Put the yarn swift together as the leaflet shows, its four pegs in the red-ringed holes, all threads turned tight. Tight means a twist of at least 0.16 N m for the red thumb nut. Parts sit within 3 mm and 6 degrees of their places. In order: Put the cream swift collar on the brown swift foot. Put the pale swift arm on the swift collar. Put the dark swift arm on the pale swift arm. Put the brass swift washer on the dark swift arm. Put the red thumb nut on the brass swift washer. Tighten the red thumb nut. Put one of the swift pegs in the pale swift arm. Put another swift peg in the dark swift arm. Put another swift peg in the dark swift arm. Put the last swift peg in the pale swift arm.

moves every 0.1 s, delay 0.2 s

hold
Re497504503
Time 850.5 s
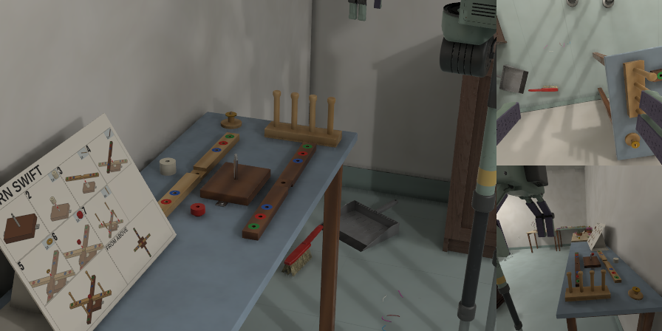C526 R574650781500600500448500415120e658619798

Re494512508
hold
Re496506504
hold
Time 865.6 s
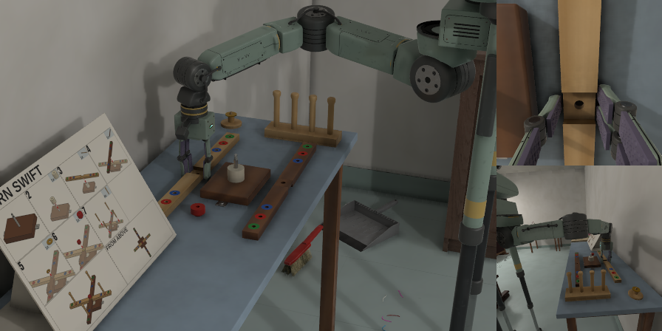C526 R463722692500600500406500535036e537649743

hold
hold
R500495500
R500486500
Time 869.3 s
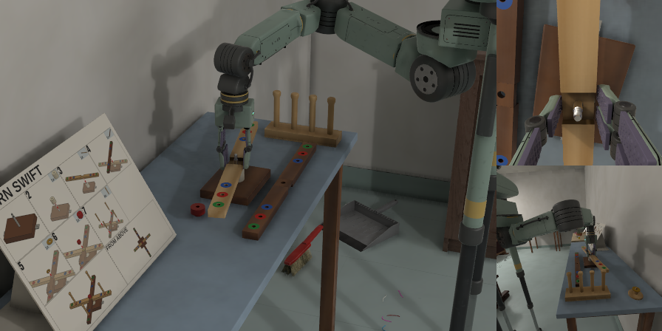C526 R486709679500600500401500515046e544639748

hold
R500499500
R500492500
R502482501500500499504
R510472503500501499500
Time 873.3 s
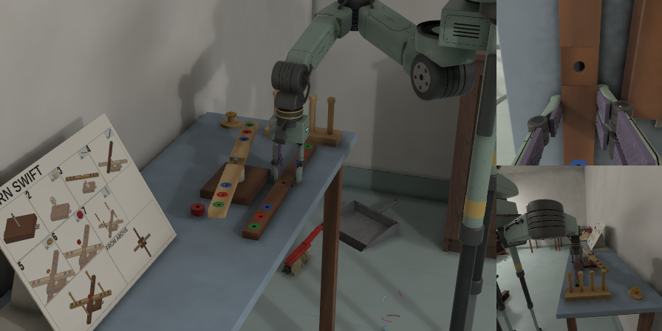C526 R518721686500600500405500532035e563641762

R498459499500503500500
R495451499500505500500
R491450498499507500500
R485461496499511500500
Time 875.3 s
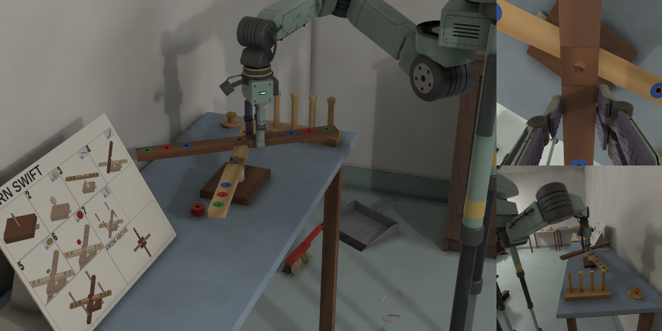C526 R499695681500600500479500598035e554629753

R498502500500517501500
R499503500500515500500
R499505500500512500500
R499505500500507500500
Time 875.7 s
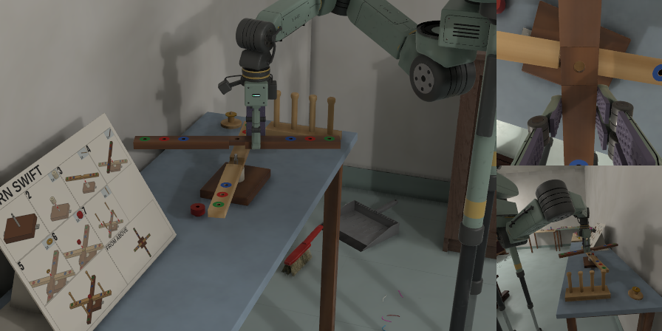C526 R499696681500600500506500600035e554627752

hold
hold
R501499500500500501500
hold
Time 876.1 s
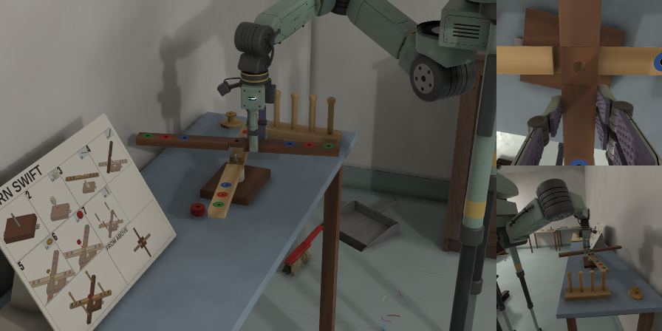C526 R498697681500600500515500599035e554627752

R500500500
R499500497
R499502493
R499504491
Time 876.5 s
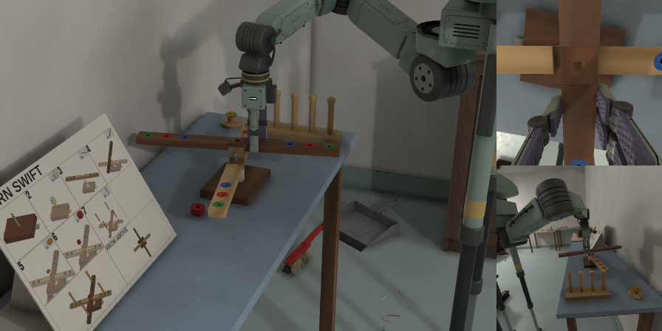C526 R498697681500600500515500599035e554627752

R498507491
R499509494
R500510497
R500509499
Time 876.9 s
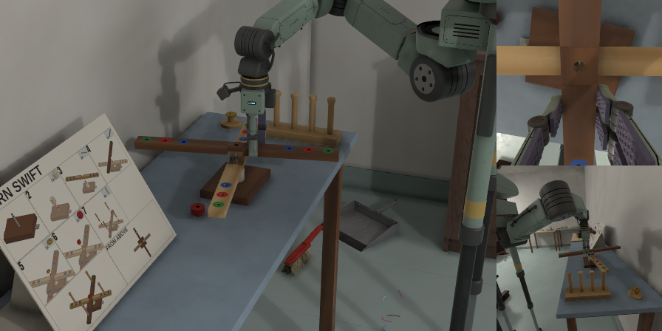C526 R498699678500600500515500599035e551628750

R500508500
R500507501
R500505500
R500503500
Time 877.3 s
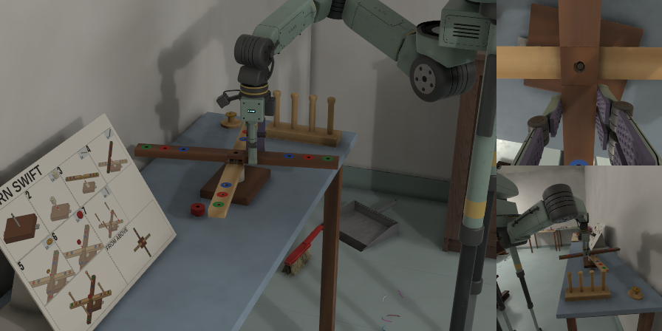C526 R498704677500600500515500599035e550630750

R500503500
R500502500
R499502499
hold
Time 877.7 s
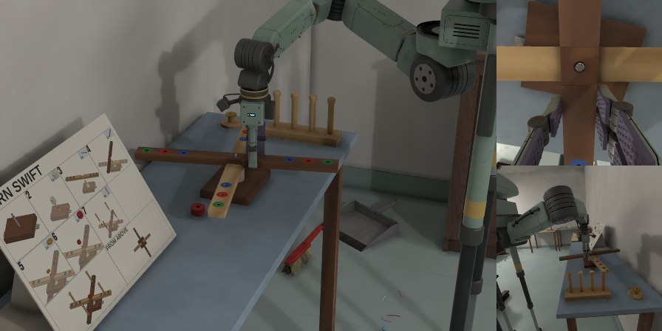C526 R498706677500600500515500599035e550631750

R499501500
R500502500500500500500
R500504500
R500504500
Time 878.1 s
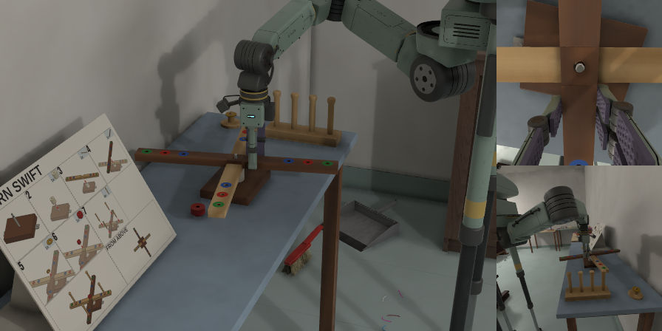C526 R498707677500600500515500599035e549631750

R500504500
hold
R500501500
hold
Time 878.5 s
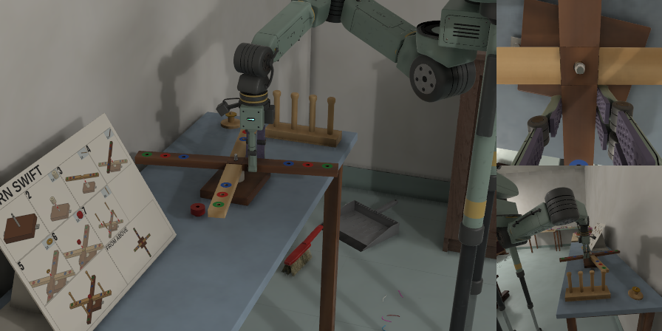C526 R498708677500600500515500599035e549632750

hold
R500501500500500500516
hold
hold
hold
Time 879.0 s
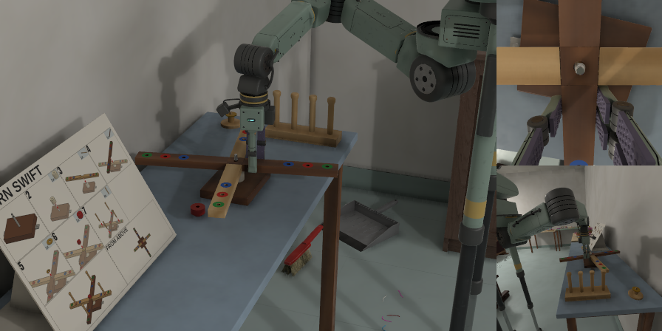C526 R498709677500600500516500599038e549632750

hold
hold
R500494501
R500485502500499500500
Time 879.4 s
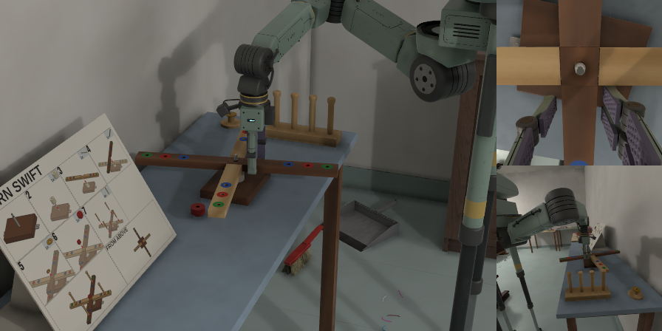C526 R498709677500600500515500599051e549632750

R498477511500495500500
R495473527500490500500
R493475541500486500500
R492482549500483500500
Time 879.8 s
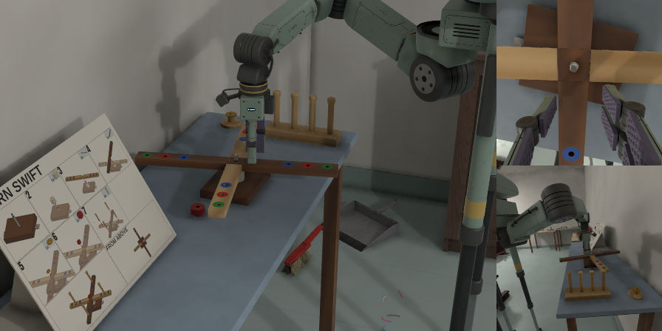C526 R497700683500600500508500600051e554629752

R491489551500482500500e524511519
R491493554500481499500
R491496553501481500500
R490498555501481500500
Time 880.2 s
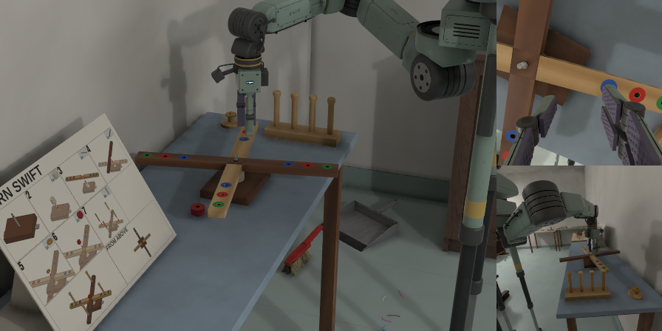C526 R493694704500600499482501598051e565632760

R491499554500481500500
R491500554500481500500
R491501552501482500500
R491503554501481500500
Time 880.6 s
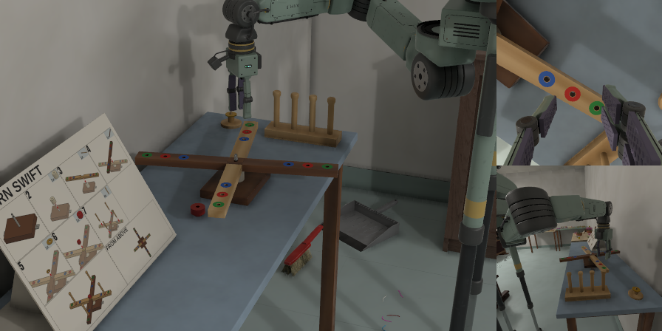C526 R490693725500600499458501591051e571636764

R490505554501481500500
R490507554501481501500
R491511552501482501500
R491516551501482500500
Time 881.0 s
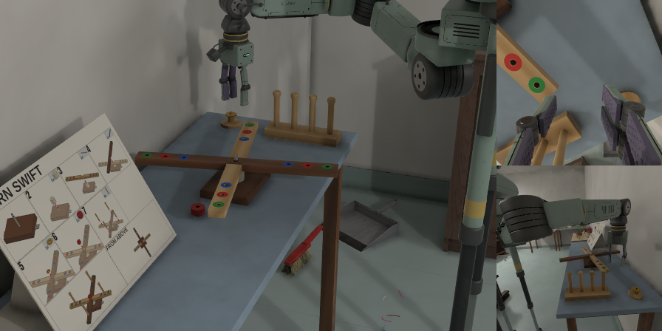C526 R486695748500600499435501576051e574640766

R492522545501483500500
R493529534500487500500
R495529522501491501500
R497523510501495501500
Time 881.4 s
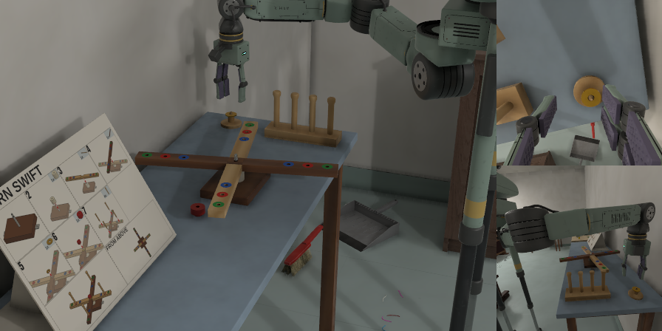C526 R483704770501600499417501556051e572647767

R499514502
hold
hold
hold
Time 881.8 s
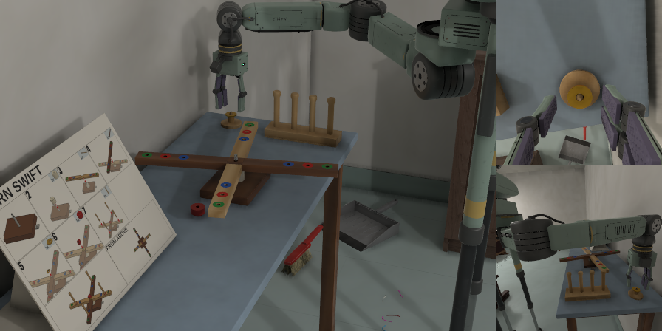C526 R482711773500600500415500552051e572651767

R500500500
R500503500
R500507500
R500509500
R499508500
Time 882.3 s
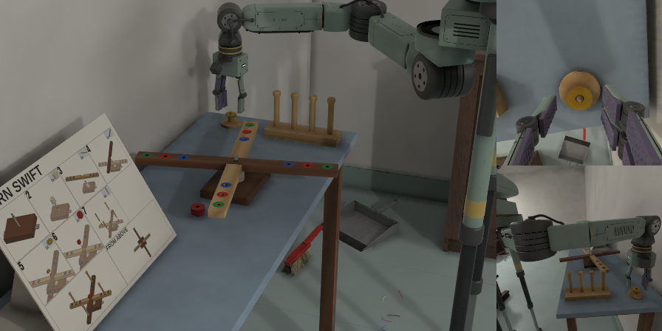C526 R482712773500600500415500552051e572651767

R499506500
R500503500
hold
hold
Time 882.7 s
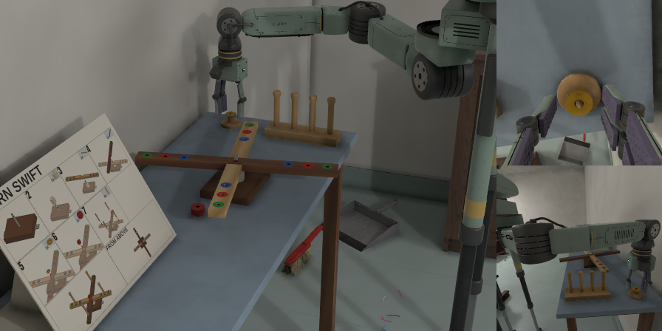C526 R482715773500600500415500552051e572652767

hold
R500500500500500500460
R500500500500500500460
R500500500500500500460
R500500500500500500460
R500500500500500500460
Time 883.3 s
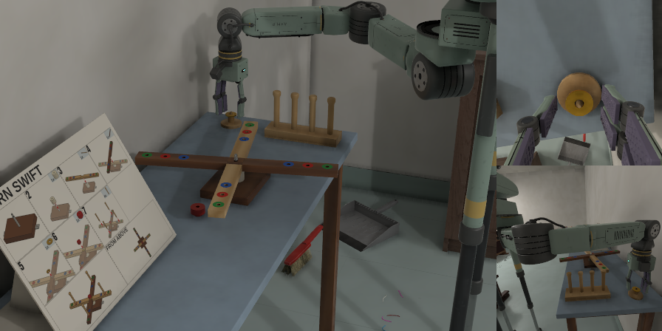C526 R482715773500600500415500552044e572652767

hold
hold
hold
R500495500
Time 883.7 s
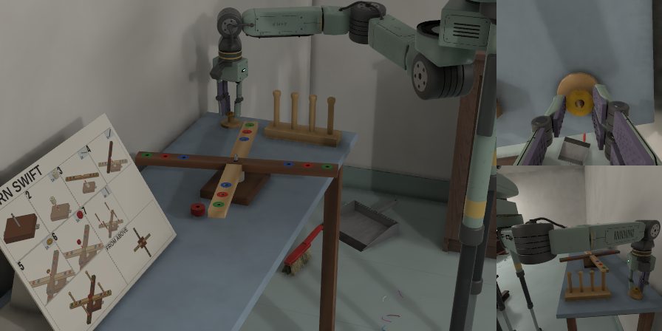C526 R482715773500600500415500552030e572652767

R500485499500499500500
R500473492500496500500
R501463481500491500500
R501463468500486500500
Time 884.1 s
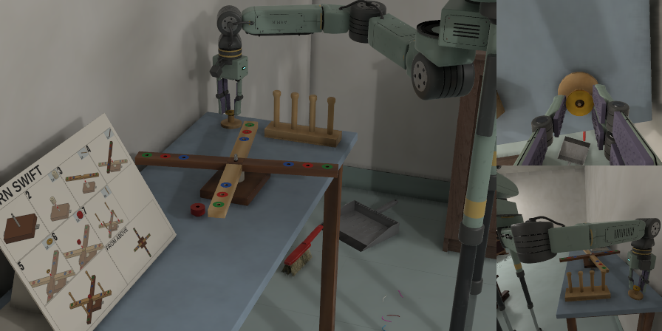C526 R482711773500600500414500551029e572649767

R501471459500483499500
R501481453500481499500
R502488452499481500500
R502492453499481500500
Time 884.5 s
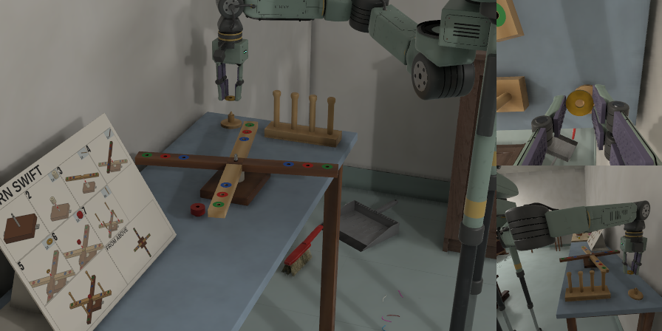C526 R482698760500600500406500535029e572643766

R501495452499481500500
R501497451500481499500
R501499453500482499500
R501499451499481500500
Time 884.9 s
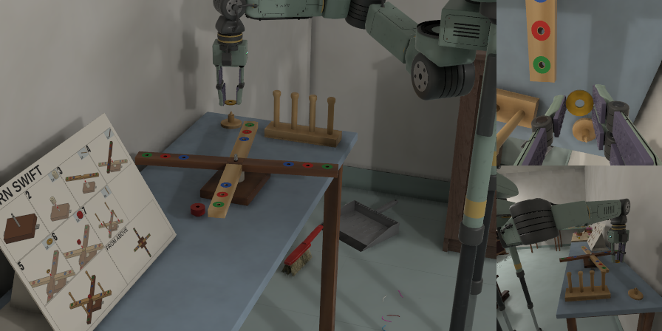C526 R483694737500600500400500503029e568641764

R502500452499481500500
R502500452500481500500
R501501451500481500500
R501501453499482500500e478505487
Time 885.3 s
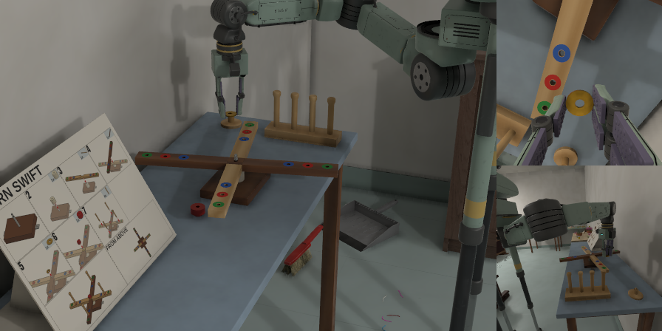C526 R483693716500600500403500475029e560640760

R502502452499482500500
R502503453500481500500
R501504456500482500500
R501506465499486500500
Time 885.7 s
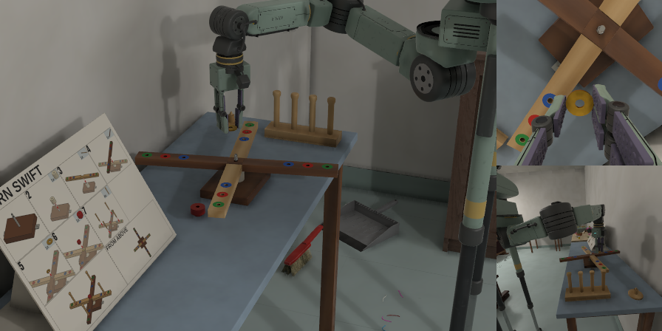C526 R484694695500600500414500449029e550642754

R501508478499492500500
R501507490500496500500
R500504497
R500501499
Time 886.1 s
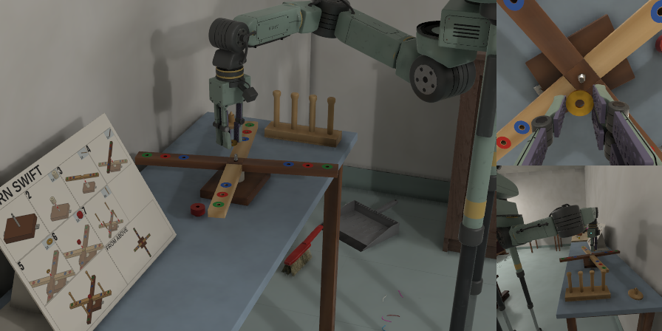C526 R484697682500600500424500435029e544643749

hold
hold
R504502497
R507503493
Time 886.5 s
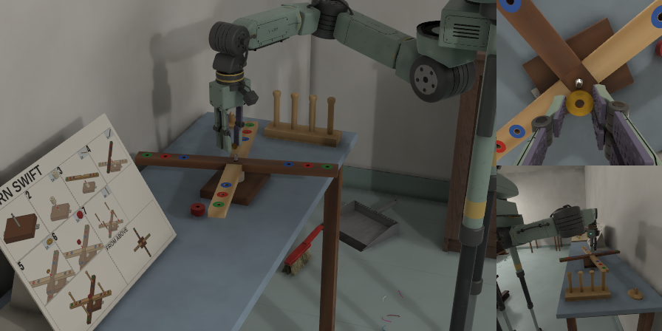C526 R484697682500600500425500434029e544643749

R507503493
R505502494
R503504497
R501506499
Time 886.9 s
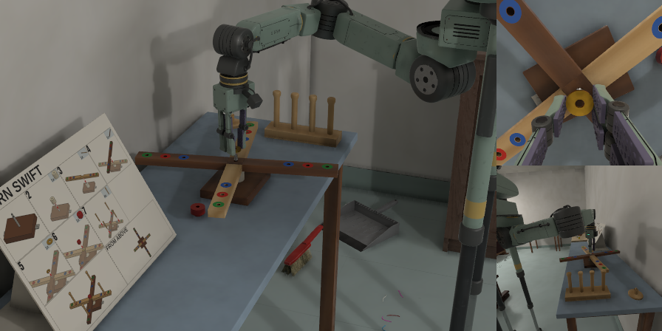C526 R487699679500600500425500434029e544643749

R500508500
R499509500
R499508500
R500507500
